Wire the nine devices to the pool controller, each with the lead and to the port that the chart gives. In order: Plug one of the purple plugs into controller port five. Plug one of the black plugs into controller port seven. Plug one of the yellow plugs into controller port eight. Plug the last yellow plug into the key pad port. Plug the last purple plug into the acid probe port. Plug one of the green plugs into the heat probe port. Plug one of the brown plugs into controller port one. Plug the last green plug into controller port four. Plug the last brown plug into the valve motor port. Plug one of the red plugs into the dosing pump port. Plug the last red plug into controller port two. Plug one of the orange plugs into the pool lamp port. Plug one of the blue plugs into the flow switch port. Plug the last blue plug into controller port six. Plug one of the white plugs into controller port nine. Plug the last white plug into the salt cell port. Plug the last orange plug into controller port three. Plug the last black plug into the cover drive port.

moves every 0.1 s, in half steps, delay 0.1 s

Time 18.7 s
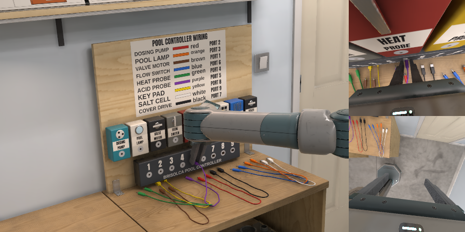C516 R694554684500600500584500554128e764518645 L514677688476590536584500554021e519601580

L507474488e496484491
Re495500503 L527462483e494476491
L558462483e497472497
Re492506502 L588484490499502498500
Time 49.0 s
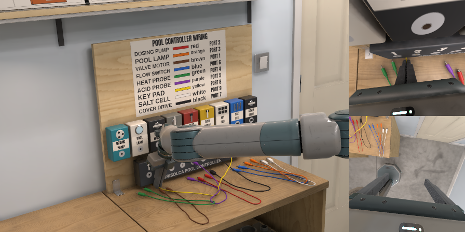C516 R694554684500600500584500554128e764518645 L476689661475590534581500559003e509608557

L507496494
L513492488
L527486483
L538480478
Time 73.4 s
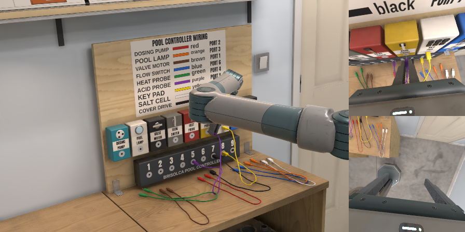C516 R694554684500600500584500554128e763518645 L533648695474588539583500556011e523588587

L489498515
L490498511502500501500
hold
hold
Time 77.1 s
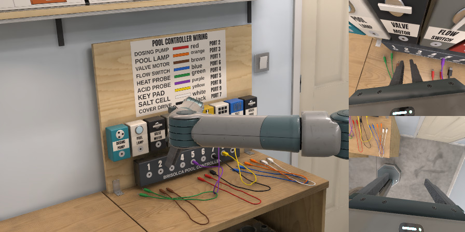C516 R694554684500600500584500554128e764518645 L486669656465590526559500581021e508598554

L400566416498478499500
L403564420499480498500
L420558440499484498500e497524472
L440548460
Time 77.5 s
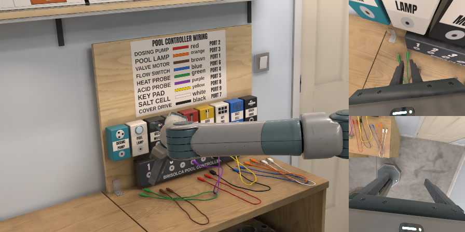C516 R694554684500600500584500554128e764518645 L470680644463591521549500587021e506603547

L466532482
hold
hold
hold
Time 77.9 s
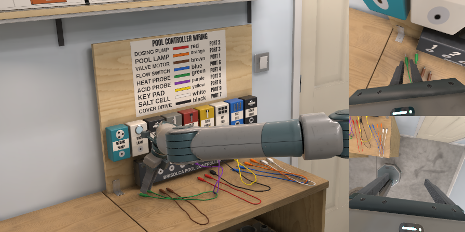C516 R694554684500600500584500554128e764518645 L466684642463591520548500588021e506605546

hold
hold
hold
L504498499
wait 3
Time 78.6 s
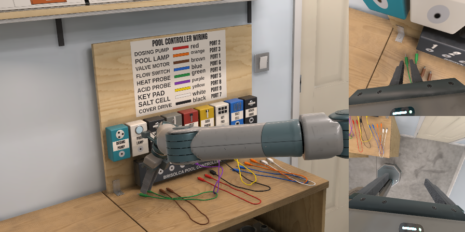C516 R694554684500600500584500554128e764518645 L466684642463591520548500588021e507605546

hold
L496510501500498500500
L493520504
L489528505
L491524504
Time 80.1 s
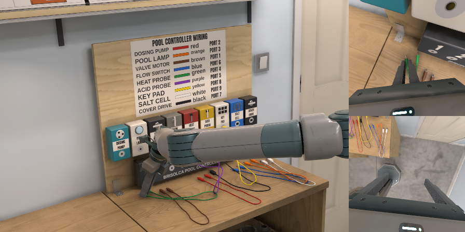C516 R694554684500600500584500554128e764518645 L464689643463591519547500588011e507607549

L515468494
L531446498500504500500
L547432504500506500500
L561430521499512498500e498464509
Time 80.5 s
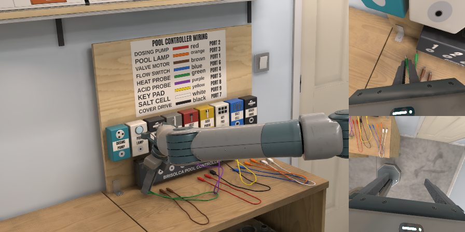C516 R694554684500600500584500554128e764518645 L467684643463591520548500588011e507606547

L572434537499516498500
L577442548498520499500
L580446554498522499500
L581446556499522498500
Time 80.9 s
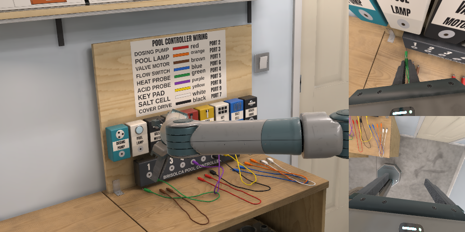C516 R694554684500600500584500554128e763518645 L479673650466591523556500583011e507600550

L581448556499522498500
L581446557500522500500
L581448557500522500500e513474548
L581448556499522498500
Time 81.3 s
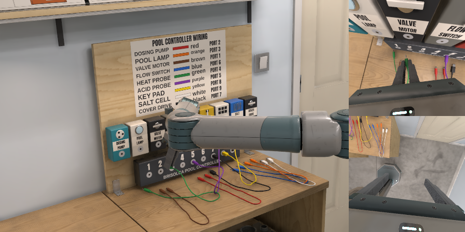C516 R694554684500600500584500554128e764518645 L490666658469591526565500576011e508598554

L581448556499522498500
L581448556499522498500
L581450556499522498500
L581448556500522500500
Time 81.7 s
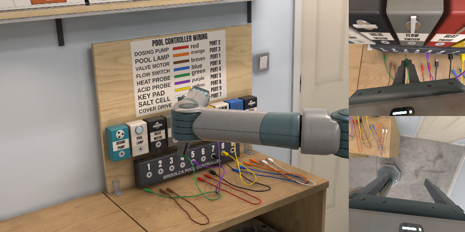C516 R694554684500600500584500554128e764518645 L502658667473592529573500568011e510594561

L581448556500522500500e525472558
L577450557500522500500
L566456557499520498500
L542468549499514498500
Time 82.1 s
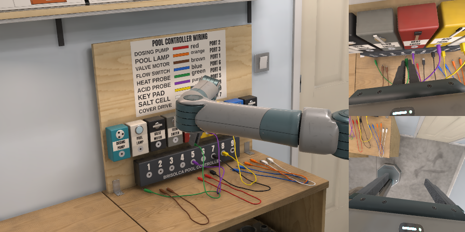C516 R694554684500600500584500554128e763518645 L516650677477592532582500557011e515589572

L516484537
L502496522500504500500
L496500509
hold
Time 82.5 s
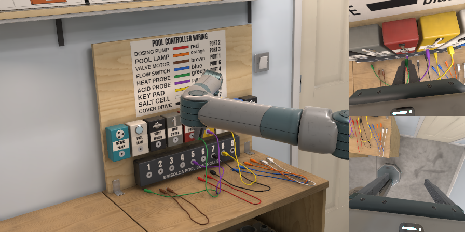C516 R694554684500600500584500554128e763518645 L518648683479592533584500554011e517588577

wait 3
L499498498
hold
L499498496
L499498496
hold
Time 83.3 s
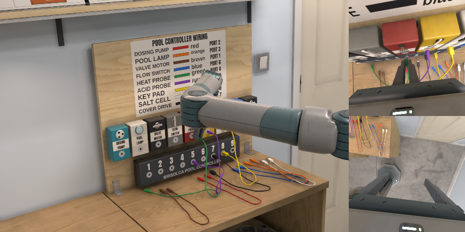C516 R694554684500600500584500554128e763518645 L518648683479592533584500554011e517588577

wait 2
L497498503
L494498510502502501500
L489498515
L487498520
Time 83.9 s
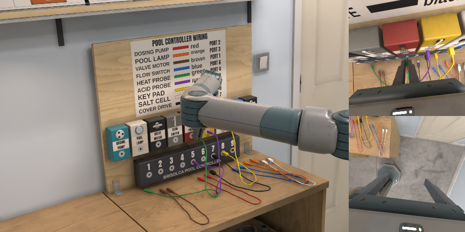C516 R694554684500600500584500554128e763518645 L517648683479592533584500554011e517588577

L485498522
L480498528
L480500528
L482498527
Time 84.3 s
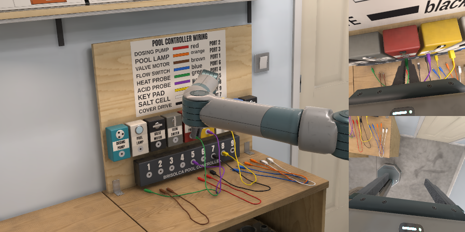C516 R695554684500600500584500554128e763518645 L515648686479592533584500553011e518589579

hold
hold
L492498508
L497500503
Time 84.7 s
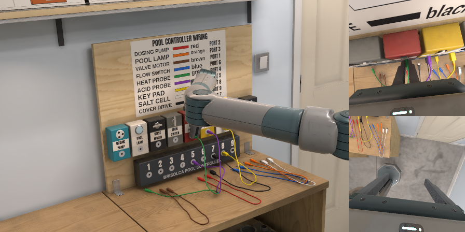C516 R695554684500600500584500554128e763518645 L514648687480593531584500554011e520589582

L498500501
hold
hold
hold
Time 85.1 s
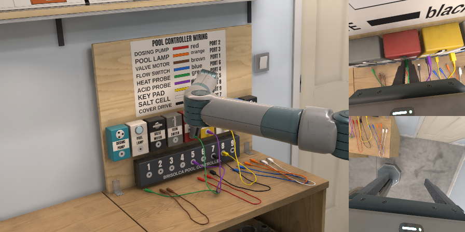C516 R694554684500600500584500554128e763518646 L514648687479592533584500554011e519589581

L499498502502502501510
L500496500
L504482493
L508464481e495476487
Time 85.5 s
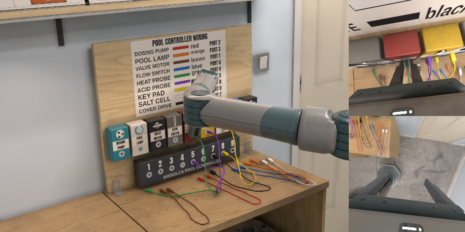C516 R694554684500600500584500554128e763518645 L514648688479592533585500553021e519589580

L505446462502498499500
L498446443
L477482426500496500500
L456526418500496500500
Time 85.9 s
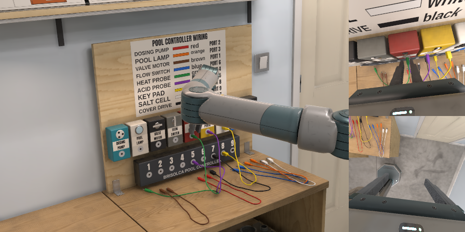C516 R695554684500600500584500554128e763518645 L515642684478592534585500553021e517585576

L439562417500496500500
L433578416502496499500
L432582414502494501500e466542418
Re497496505 L434582414
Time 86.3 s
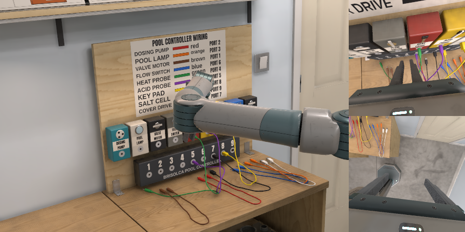C516 R694554684500600500584500554128e763518645 L506650669477591534583500556021e510591560

L435584416501494502500e477540419
L433586416e481538426
L433584418500494500500
L434584422
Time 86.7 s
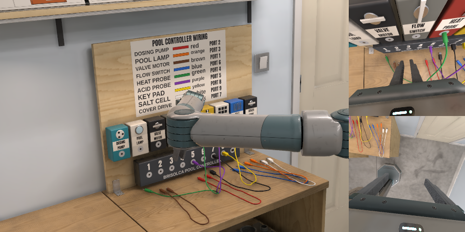C516 R694554684500600500584500554128e764518645 L497662658476591534582500558021e507596550

L439586433502496501500
L446586452502496501500
L459578478
L472562497
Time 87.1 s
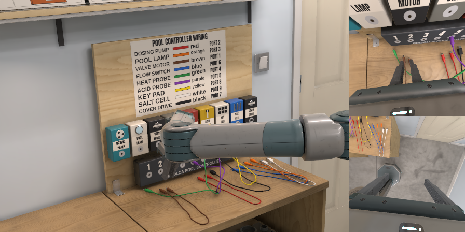C516 R694554684500600500584500554128e763518645 L486677646475591534580500560021e505603539

L485540506
hold
hold
hold
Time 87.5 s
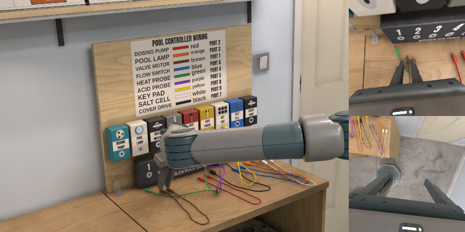C516 R694554684500600500584500554128e763518645 L483684647475591534580500560021e506606541

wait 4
L502496499
hold
hold
L494498510
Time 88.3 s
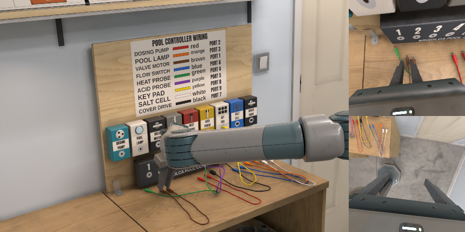C516 R694554684500600500584500554128e763518645 L483684647474590534580500560021e506606541

L485500522500498500500
L476508533500496500500e509504543
L473518538e511506551
L477524533
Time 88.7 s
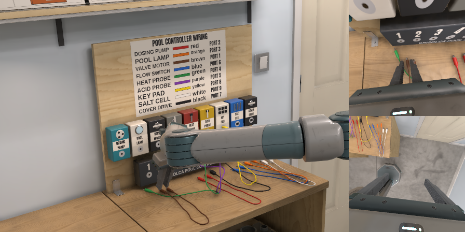C516 R694554684500600500584500554128e763518645 L481685650474591534579500561021e506606544

L485526521501498502500
L495518505
L506510490
L515502479
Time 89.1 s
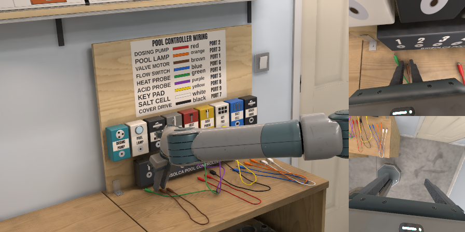C516 R694554684500600500584500554128e764518646 L478689654474591533579500562021e507607549

L522500472
L522498472
L519498477
L512498484
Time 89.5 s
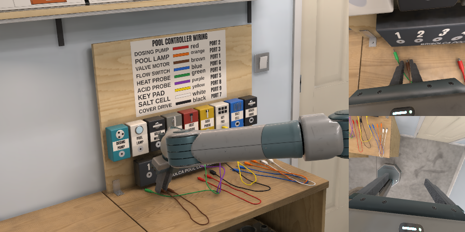C516 R694554684500600500584500554128e764518645 L481689650473590533578501562021e507608545

hold
hold
hold
hold
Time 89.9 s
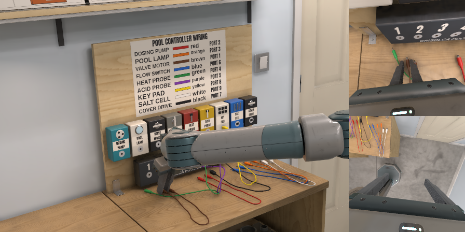C516 R694554684500600500584500554128e764518646 L482689649473590533578500562021e506608544

L506496500500498500500
L509496502502496499500
hold
L504498501500496500500
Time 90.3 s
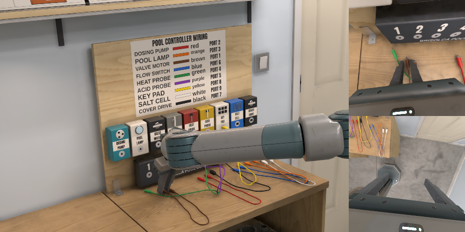C516 R694554684500600500584500554128e764518646 L482689649473590533578500563021e506608544

hold
hold
hold
L501498498500500500479
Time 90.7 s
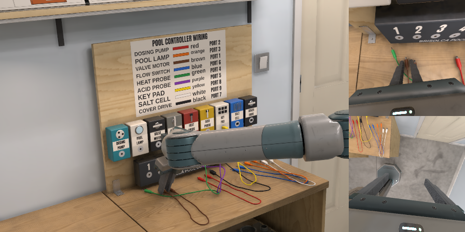C516 R694554684500600500584500554128e764518646 L482689649472590533577500564021e506608545

hold
hold
hold
hold
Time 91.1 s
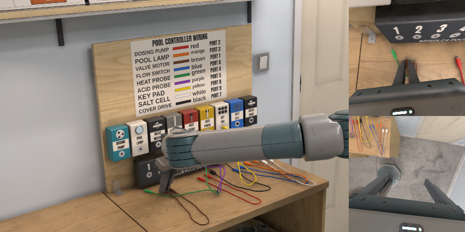C516 R694554684500600500584500554128e764518646 L483689649472590533577500564010e506608545

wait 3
L501498498
hold
hold
L504486493
